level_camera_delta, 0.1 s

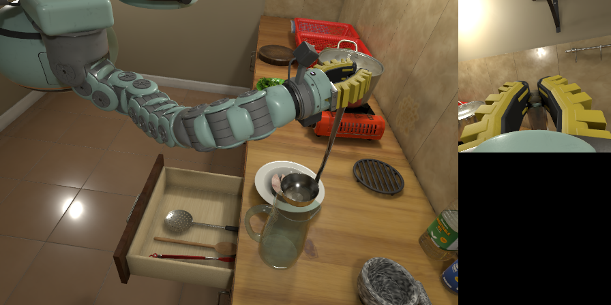R 229 210 463, 89 -27 35, 37 0 -93, 11. Camera 932, 6 65 76, 100 -9 0

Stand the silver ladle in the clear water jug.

R500503500500500500490
